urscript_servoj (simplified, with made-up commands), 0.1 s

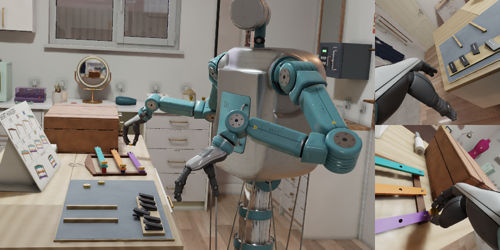R joints -26 42 48 90 35 -61 24, 245 -708 70, -1 0 -100, 57 -82 0, 17, tips 15 32 124, 24 63 125, 6 64 125. L joints 3 57 -17 135 28 -76 46, 380 291 125, 0 0 -100, -100 0 0, 96, tips 15 12 123, 21 -106 124, 4 -106 125. Torso joints 409. Base. Camera 983 1526 530, -41 -90 -15, -91 41 5
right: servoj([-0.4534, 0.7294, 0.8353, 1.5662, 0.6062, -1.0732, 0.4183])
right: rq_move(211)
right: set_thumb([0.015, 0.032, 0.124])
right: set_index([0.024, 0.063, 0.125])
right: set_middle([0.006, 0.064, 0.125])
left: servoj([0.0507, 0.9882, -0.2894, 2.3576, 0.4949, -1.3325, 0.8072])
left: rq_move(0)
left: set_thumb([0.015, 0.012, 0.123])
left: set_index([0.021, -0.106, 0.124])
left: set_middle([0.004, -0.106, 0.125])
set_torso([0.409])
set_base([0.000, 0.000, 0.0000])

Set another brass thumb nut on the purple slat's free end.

right: servoj([-0.4374, 0.7234, 0.8126, 1.5453, 0.5934, -1.0521, 0.4190])
right: rq_move(251)
right: set_thumb([0.016, 0.042, 0.121])
right: set_index([0.023, 0.058, 0.124])
right: set_middle([0.006, 0.058, 0.123])
set_base([0.000, 0.000, 0.0001])
